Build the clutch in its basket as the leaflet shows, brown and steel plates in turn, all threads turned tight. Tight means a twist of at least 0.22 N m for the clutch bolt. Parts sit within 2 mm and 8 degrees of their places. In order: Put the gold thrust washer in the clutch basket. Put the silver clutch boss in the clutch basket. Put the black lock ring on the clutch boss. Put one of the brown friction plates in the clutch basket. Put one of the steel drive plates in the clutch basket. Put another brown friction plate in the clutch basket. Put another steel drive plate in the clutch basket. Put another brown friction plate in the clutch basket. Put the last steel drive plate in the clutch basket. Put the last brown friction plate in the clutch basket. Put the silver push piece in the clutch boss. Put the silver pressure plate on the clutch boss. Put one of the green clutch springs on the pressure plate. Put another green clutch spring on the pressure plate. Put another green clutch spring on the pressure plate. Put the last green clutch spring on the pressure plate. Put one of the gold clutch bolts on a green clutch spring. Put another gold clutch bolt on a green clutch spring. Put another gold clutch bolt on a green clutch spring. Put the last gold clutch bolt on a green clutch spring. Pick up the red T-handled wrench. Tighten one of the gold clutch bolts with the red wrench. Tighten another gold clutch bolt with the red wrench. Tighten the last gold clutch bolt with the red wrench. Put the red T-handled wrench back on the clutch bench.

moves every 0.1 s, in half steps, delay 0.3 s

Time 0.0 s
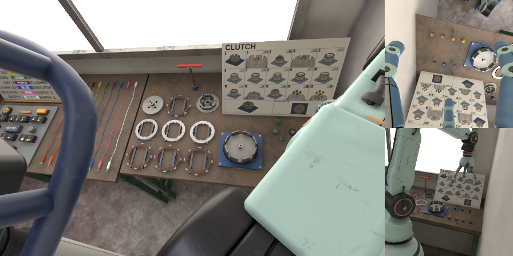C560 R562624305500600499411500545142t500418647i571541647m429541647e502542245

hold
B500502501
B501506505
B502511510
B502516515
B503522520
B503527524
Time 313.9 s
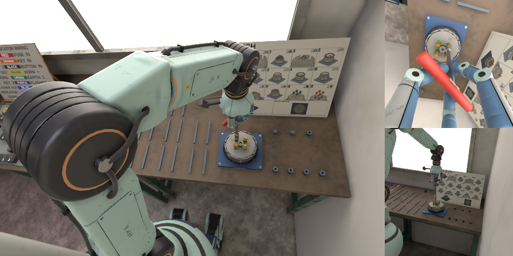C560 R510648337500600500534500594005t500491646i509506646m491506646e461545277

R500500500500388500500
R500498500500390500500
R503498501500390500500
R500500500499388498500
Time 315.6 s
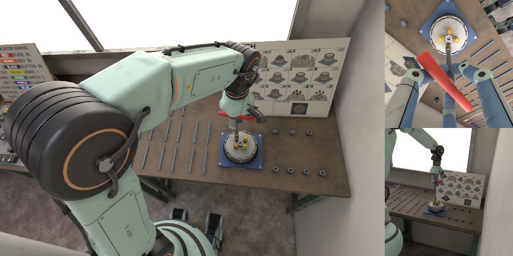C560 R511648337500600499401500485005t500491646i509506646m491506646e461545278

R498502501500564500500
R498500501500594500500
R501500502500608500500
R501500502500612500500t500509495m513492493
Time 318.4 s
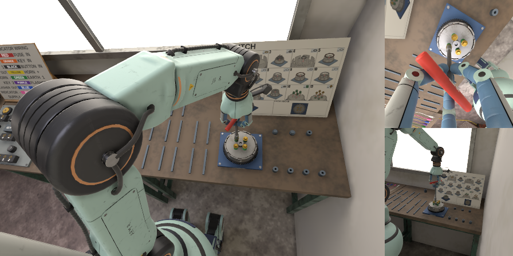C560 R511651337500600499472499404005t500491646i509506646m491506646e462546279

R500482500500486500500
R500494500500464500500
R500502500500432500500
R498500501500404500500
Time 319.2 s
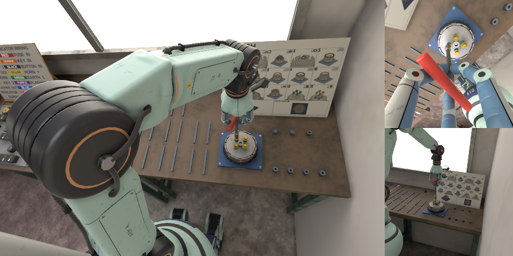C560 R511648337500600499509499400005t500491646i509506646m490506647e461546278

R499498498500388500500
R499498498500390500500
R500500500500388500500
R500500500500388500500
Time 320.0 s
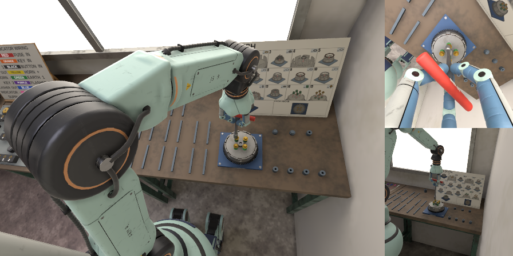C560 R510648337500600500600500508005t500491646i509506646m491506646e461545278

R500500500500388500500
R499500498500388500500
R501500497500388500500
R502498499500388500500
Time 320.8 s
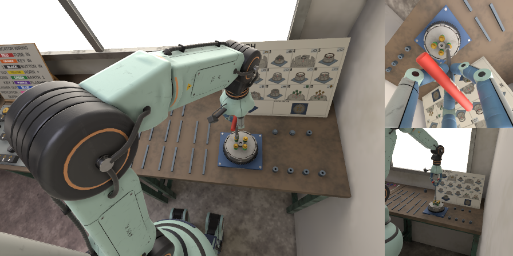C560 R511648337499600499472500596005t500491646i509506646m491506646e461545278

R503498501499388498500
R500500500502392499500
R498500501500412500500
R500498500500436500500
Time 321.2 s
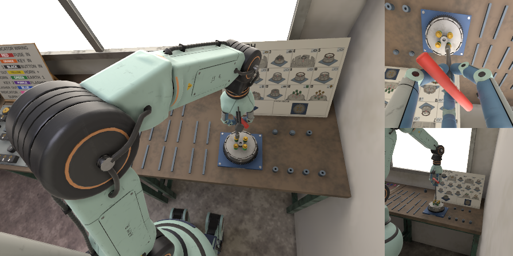C560 R511648337499600499410500544005t500491646i509506646m491506646e461545278

R500498500500464500500
hold
R500500500
hold
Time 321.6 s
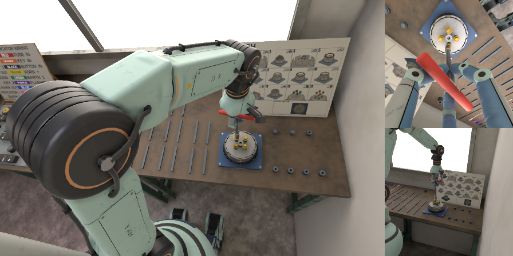C560 R511648337500600499401500487005t500491646i509506646m491506646e461546278

hold
R496502497
R494502497
hold
R500502500
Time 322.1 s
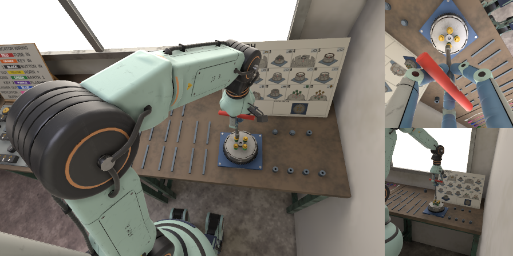C560 R511648337500600499401500485005t500491646i509506646m491506646e461546278

R500506500
R500512500500504500500
R500510500500514500500
R500506500500530500500i485492491
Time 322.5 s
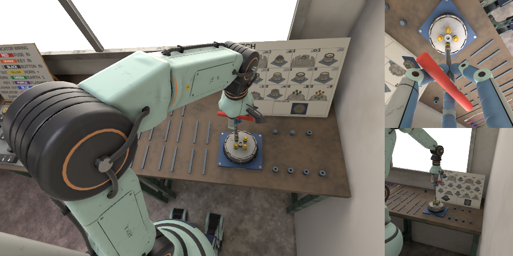C560 R510649337500600499401500485005t500491646i509506646m491506646e461545278

R501502502500562500500
R501500502500592500500
R501500502500606500500
R503500501500606500500
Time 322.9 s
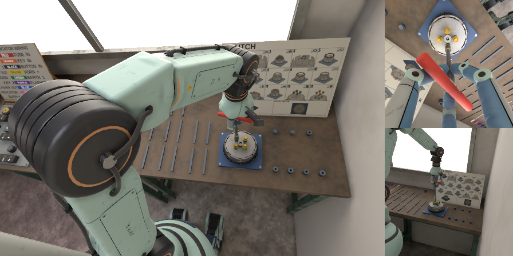C560 R510651337500600499400500497005t500491646i509506646m491506646e461546278

R502500499500606500500
R502500499500608500500
R500500500500608500500
R500500500500606500500
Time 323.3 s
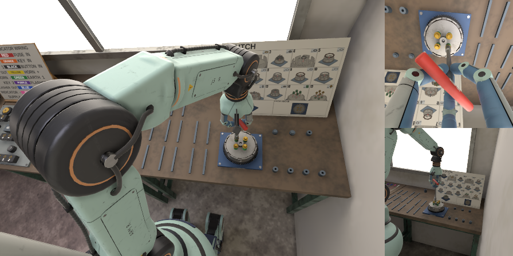C560 R510651337500600499424500565005t500491646i509506646m491506646e462546279

R500500500500606500500
R500500500500608500500
R498500501500608500500
R498500501500608500500
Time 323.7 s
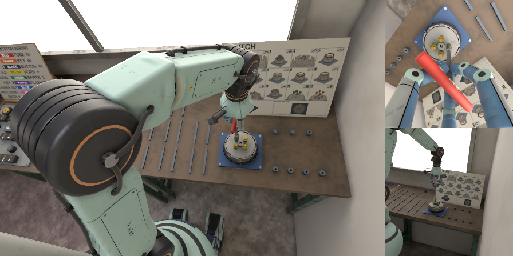C560 R511651337500600499493501600005t500491646i509506646m491506646e462546279

R500500500500608500500
R500500500500608500500
R501500502500608500500
R501500502500604500500
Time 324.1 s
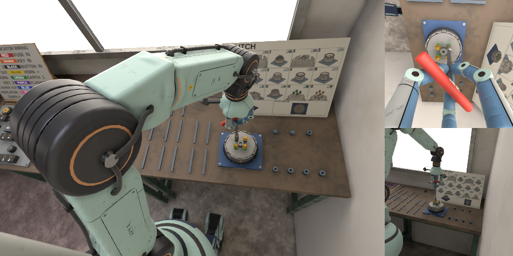C560 R510651337500600499567500574005t500491646i509506646m491506646e462546279

R500500500500586500500
R500500500500562500500
R500500500500532500500
R500500500500510500500
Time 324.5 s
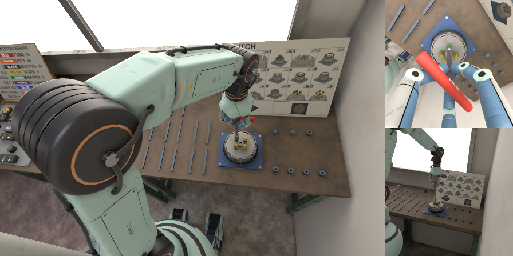C560 R511651337500600499600500503005t500491646i509506646m491506646e462546279

hold
hold
Rt500504498i492496496m507496497
R501498497t500501500i499500500m501500500
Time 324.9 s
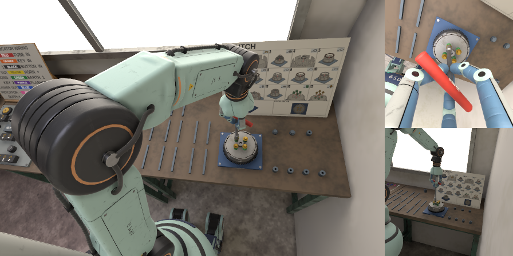C560 R511651337500600499597500475005t500491646i509506646m491506646e462546279

R502498495t500498500i502501500m498501500
R502500492500502500500t500496500i503502500m497502500
R501500486500512500500t500489499i509505499m491505499
R501500481500524500500t500486499i511506499m491505500
R498500480500538500500t500491500i508504500
R495500482500552500500i503502501m496501501
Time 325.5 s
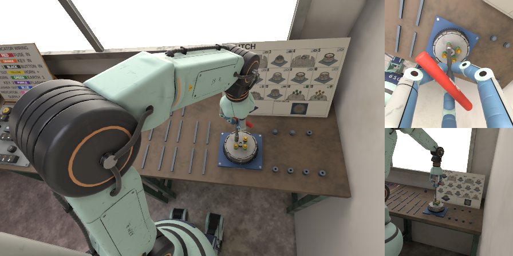C560 R511651336500600499597500474009t500488647i512507647m489507646e461546278

R491500487500566500500
R485500494500574500500t500501500i499500500
R485500501500578500500
R485500506500580500500
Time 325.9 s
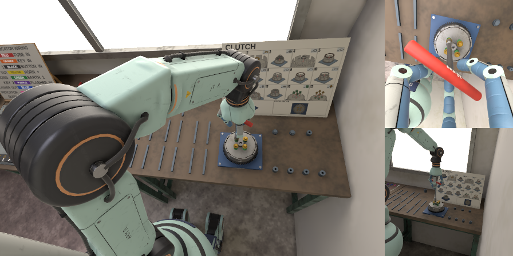C560 R510651332500600500586500449031t500476646i521512647m481512646e460545276

R487500509501580502500
R488500511501578502500
R493500508500556500500t500500501
R496500505500532500500t500499501
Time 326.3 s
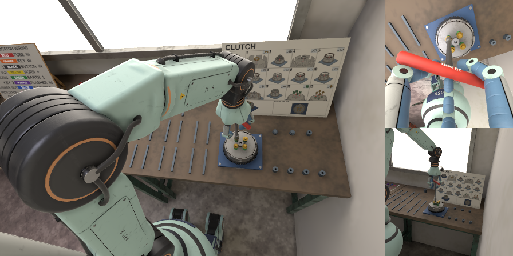C560 R507651332500600499544499410031t500477646i521511647m480511647e459544275

R498500501500516500500i494501499
hold
Ri493501499
Ri492501499
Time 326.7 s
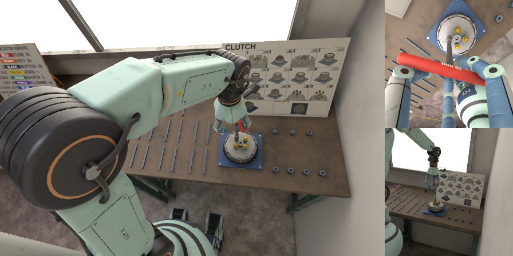C560 R506651334500600500505500400032t500477647i524511647m480511647e458544275

R500500500500498500500i491502499
R504500495500474500500t500499500
R508502493500446500500i491502498
R514500497500426500500i494500498
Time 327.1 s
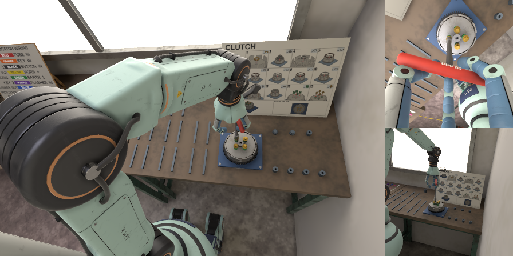C560 R506651334500600500503500400032t500477647i524511647m480511647e458544275

R521500505500418500500i500499500
R519500514500432500500t500501500i504499501
R513500520499452498500i505499501
R507500517499474498500
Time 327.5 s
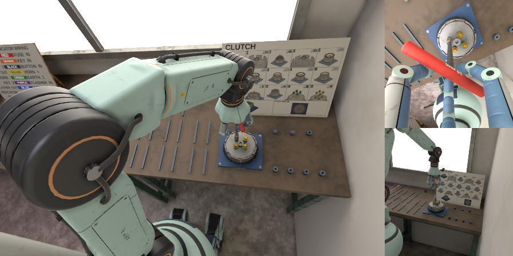C560 R507651333500600500538500408029t500476647i515513646m480511647e459544275

R504500511500492500500
hold
hold
hold
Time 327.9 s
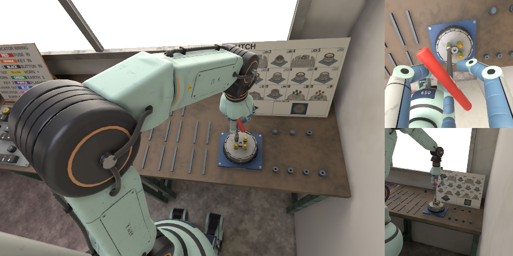C560 R510651337500600499570499429030t500477647i519512646m480511647e461546278

Rt500506500i496497500m505497500
hold
Rt500506500i496497500m505497500
Rt500506500i496497500m506497500
Rt500506500i496498500m505497500
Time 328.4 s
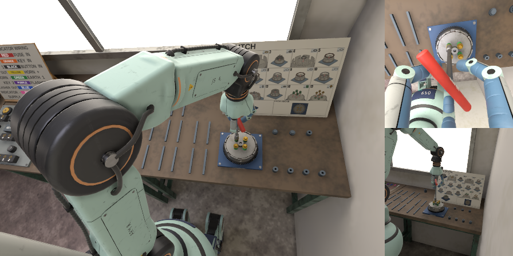C560 R511651337500600499570500429026t500480647i518511647m482510647e462546279

Rt500506500i496498500m506497500
Rt500506500i495498500m506497500
Rt500506500i495497500m506497500
Rt500502499i499499500m502499499
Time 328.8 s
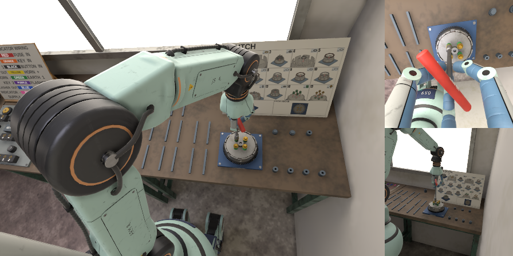C560 R511651337500600499570500428014t500486647i514508647m487507647e462546279

Rt500505497i494496496m507496495
Rt500509494i489493492m512493491
Rt500512494i485492491m515491490
Rt500511494
Ri486493492
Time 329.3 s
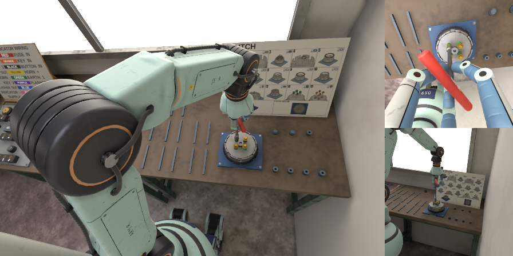C560 R511651337500600499570500428007t500490648i512507648m490506648e462546279

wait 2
Rt500505497i493496496m507496496
Rt500499500i499500500m501500500
Rt500498500i502501500m498501500
Rt500496500i504502500m496502500
Rt500490499i508505499m492505499
Rt500490500
Rt500493500i503502500m495503500
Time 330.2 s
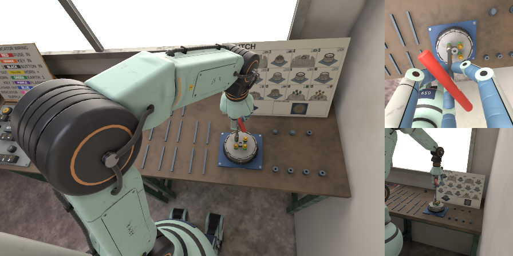C560 R511651337500600499570500428007t500490647i512507647m490505647e462546279

hold
hold
hold
Rt500505500i496498500m504498500
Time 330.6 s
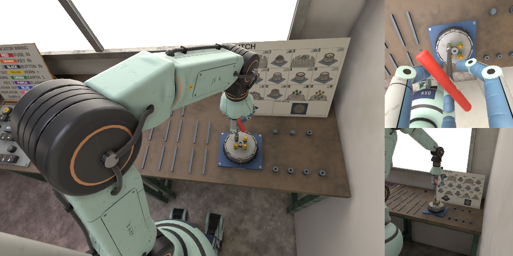C560 R511651337500600499570500428025t500480646i519511646m483510646e462546279

hold
Rt500505500i496498500m504498500
Rt500505500i496498500m504497500
Rt500505500i496498500m504497500
Rt500505500i496498500m504497500
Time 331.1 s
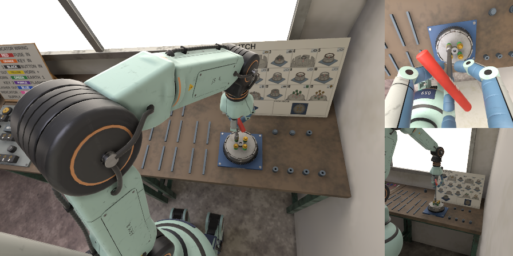C560 R511651337500600499570500428017t500484647i515509646m486508647e462546279

Rt500505500i496498500m505498500
Rt500503500i496497500m505498500
Rt500503499i496498498m504498498
Rt500506496i491495494m509495494
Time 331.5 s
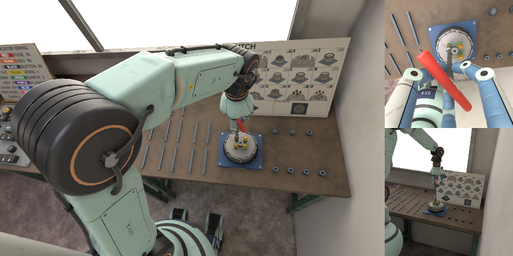C560 R511651337500600499570500428009t500489647i512507647m489506647e462546279

Rt500510493i486492490m513492490
Rt500510494i487492491
Ri487493492
hold
Rm513494493
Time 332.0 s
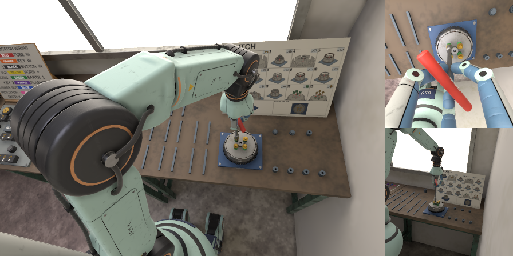C560 R511651337500600499570500428005t500490647i510506646m491505647e462546279

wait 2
R498498501500496500500
R498496501500492500500
R500490500500492500500
R499482498500494500500
R499476498500486500500
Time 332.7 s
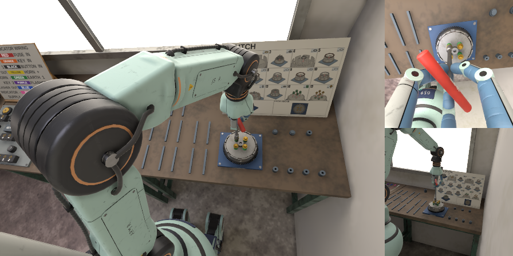C560 R510651337500600499571500429005t500491646i510506646m491505646e462546279

R501472497500472500500
R504476495500448500500
R506482494500424500500
R505488493498414501500
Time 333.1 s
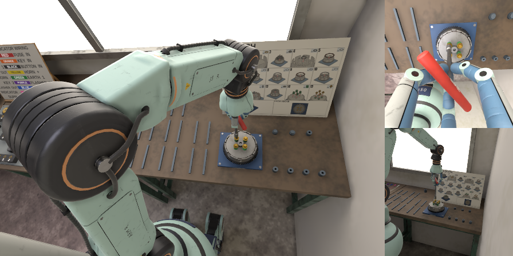C560 R510647337500600500578500437005t500491646i510506646m491505646e461545277

R505492493498412501500
R507494492500410500500
R507494492500410500500
R507496492500410500500
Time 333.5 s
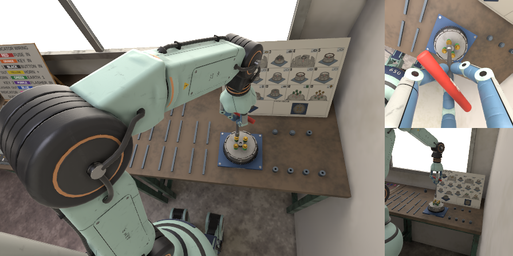C560 R511643336500600499599500488005t500491646i510506646m491505646e460545276

R507498492500410500500
R508498489500408500500
R508498489500410500500
R508500489500410500500
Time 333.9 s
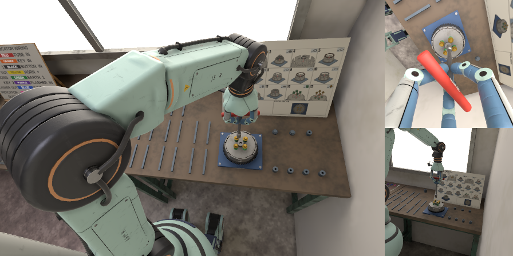C560 R513642334500600499585501553005t500491646i510506646m491505646e460544275

R507500492497410499500
R507502492497410499500
R507502492500410500500
R506504490500410500500
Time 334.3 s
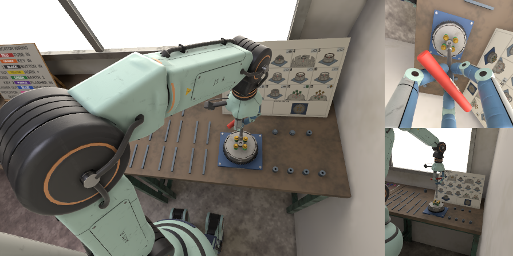C560 R515642332500600500533501594005t500491646i510506646m491505646e460544274

R506504490500410500500
R507506492500410500500
R505508493500414500500
R503508494500428500500
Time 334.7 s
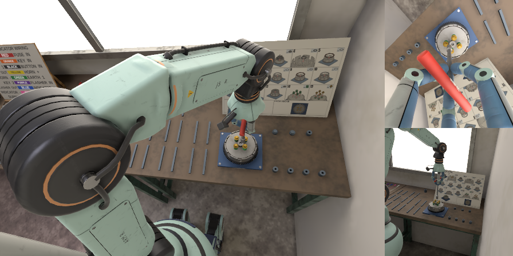C560 R516643330500600499466501594005t500491646i510506646m491505646e460544274

R504508495500444500500
R503510496500460500500
R501512497499472498500
R500508500499486498500
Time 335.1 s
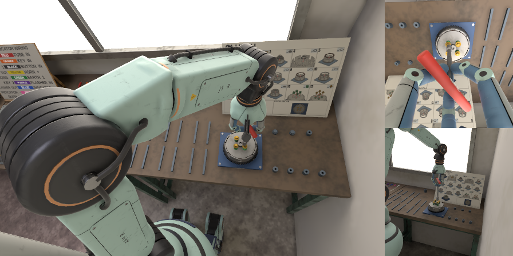C560 R517645328500600500420500560005t500491646i510506646m491505646e460544274

R500502500500496500500
hold
hold
R501500502500498500500
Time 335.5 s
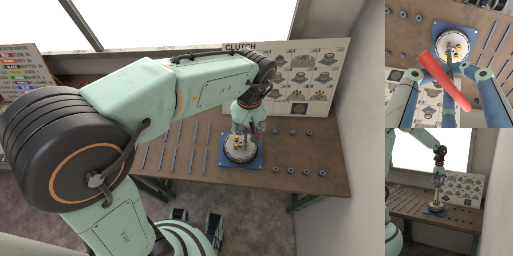C560 R517647328500600499411501545005t500491646i510506646m491505646e461544275

R501504502
R501508502500498500500
R500512500500500500500
R500510500500514500500
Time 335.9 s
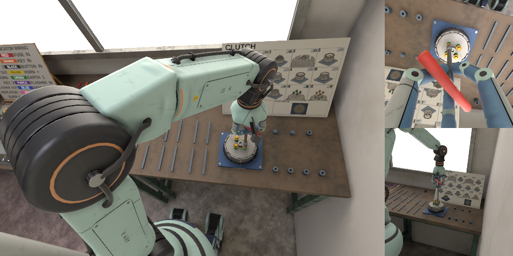C560 R517647328500600499410500544005t500491646i510506646m491505646e461545275

R500506500500532500500
R500502500500564500500
R499500498500594500500
R501500497500608500500
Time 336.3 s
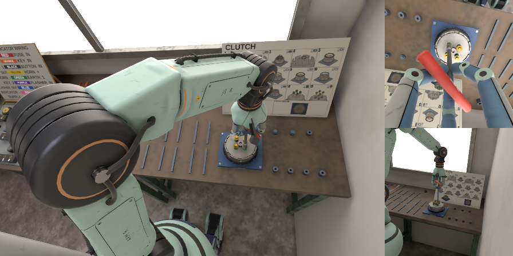C560 R518650328500600499414500550005t500491646i510506646m491505646e462545276

R501500497500610500500
R499500498500612500500
R499500498500610500500
R500500500500610500500i488493493m513493492
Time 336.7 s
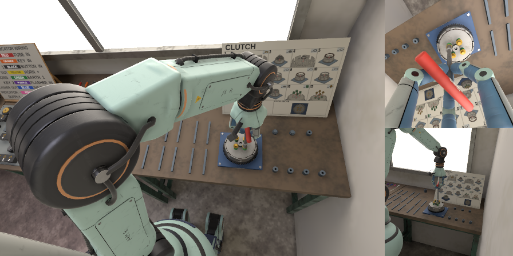C560 R518650328500600499465501594005t500491646i510506646m491505646e462545276

R500500500500612500500
R498500501500610500500
R497500499500610500500
R499500498502612499500
